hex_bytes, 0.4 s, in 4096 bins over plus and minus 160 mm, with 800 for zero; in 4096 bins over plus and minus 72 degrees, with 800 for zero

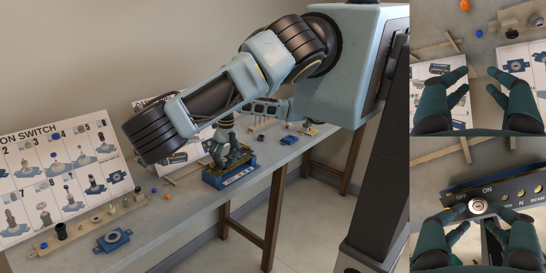R 80 548 932, 3 100 -5, 87 0 49, 40, tips 18 -28 131, 19 28 131, -19 22 130, -19 -22 130. L -179 503 862, -26 84 48, -88 0 -48, 31, tips 18 24 131, 19 -24 131, -19 -24 131, -19 24 131. Base. Camera 1454, 0 44 90, 100 -1 0

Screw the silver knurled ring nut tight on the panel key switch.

83F8AA7F77AB8042DBA6A8008008008008008008008148068007EF802800800800800800800B81800800800800800800800800800800800800800800800
